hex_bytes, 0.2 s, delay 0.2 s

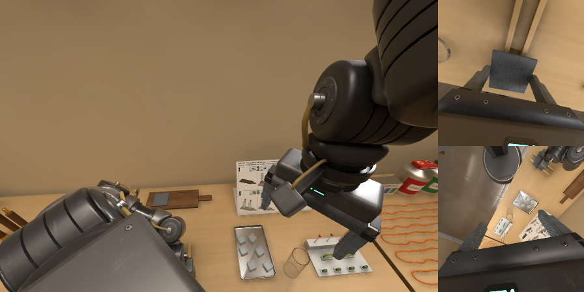R 133 269 145, 0 100 0, -75 0 66, 110. L -146 793 209, 0 100 0, 99 0 13, 84. Base. Head 41 37. Camera 856, 0 60 80, 100 0 0

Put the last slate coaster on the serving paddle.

800800800800800800000A4F86B7DE8077FE57252E800800800800800
